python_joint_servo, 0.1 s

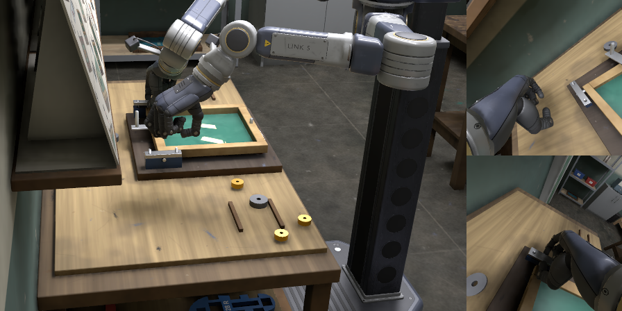R joints -19 93 -111 43 80 -104 153, 560 27 56, 22 2 -98, 1 -100 -2, 6, tips 17 32 106, 19 61 108, 6 45 63, -10 43 56, -22 42 51. L joints 71 95 -88 90 81 -57 23, 549 367 130, 0 0 -100, -100 0 0, 13, tips 18 -27 106, 17 -67 108, 6 -43 74, -10 -40 66, -21 -39 60. Torso joints 506. Base. Camera 730 1577 727, -21 -86 -46, -98 21 5
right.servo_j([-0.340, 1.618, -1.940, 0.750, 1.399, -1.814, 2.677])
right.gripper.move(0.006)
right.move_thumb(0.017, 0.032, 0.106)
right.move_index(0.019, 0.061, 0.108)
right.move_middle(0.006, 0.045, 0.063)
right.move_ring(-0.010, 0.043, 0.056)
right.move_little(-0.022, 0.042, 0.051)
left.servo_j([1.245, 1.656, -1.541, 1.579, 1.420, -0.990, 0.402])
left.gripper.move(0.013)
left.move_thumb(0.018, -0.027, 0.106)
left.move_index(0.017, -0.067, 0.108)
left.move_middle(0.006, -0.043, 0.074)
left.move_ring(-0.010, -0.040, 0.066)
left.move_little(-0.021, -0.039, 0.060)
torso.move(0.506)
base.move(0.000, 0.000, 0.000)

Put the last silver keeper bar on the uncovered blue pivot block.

right.servo_j([-0.343, 1.616, -1.942, 0.734, 1.396, -1.813, 2.662])
right.gripper.move(0.000)
right.move_thumb(0.017, 0.037, 0.104)
right.move_index(0.020, 0.052, 0.104)
right.move_ring(-0.010, 0.043, 0.057)
left.servo_j([1.244, 1.657, -1.541, 1.578, 1.421, -0.991, 0.402])
left.move_thumb(0.018, -0.026, 0.107)
left.move_index(0.017, -0.066, 0.108)
left.move_middle(0.006, -0.044, 0.075)
